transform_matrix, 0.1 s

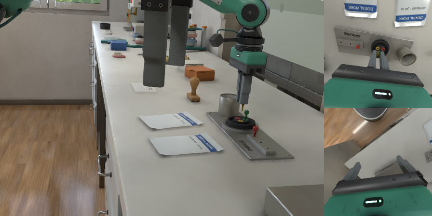R 531 14 1154, 0 0 -100, 0 100 0, 110. L 623 518 988, 0 -1 -100, -40 92 -1, 11. Camera 615 -397 1234, -20 93 -30, 97 23 6
right matrix: -1.000 0.001 -0.002 0.531 0.001 1.000 -0.001 0.014 0.002 -0.001 -1.000 1.154; gripper: 0.110
left matrix: -0.917 -0.399 0.000 0.623 -0.399 0.917 -0.014 0.518 0.006 -0.013 -1.000 0.988; gripper: 0.011

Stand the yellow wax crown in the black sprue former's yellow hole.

right matrix: -1.000 0.001 -0.001 0.530 0.001 1.000 0.000 0.014 0.001 0.000 -1.000 1.154
left matrix: -0.917 -0.399 0.001 0.623 -0.399 0.917 -0.013 0.517 0.005 -0.012 -1.000 0.984; gripper: 0.009
